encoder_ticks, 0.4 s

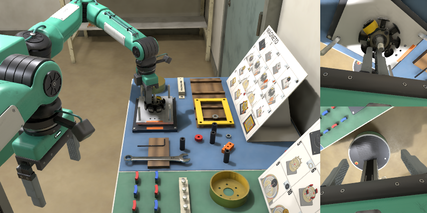R joints 109 40 -80 125 -65 99 -92, 403 -130 284, 0 0 -100, 0 -100 0, 110. L joints 72 100 -82 130 86 -80 72, 350 480 64, 0 0 -100, 66 -75 0, 7. Torso joints 577. Base. Camera 730 -471 731, -27 78 -57, 95 31 -2
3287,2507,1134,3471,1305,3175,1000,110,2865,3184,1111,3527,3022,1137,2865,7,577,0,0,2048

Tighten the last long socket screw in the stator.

3287,2507,1134,3470,1305,3175,1000,110,2850,3189,1123,3523,3023,1143,2233,0,577,0,0,2048
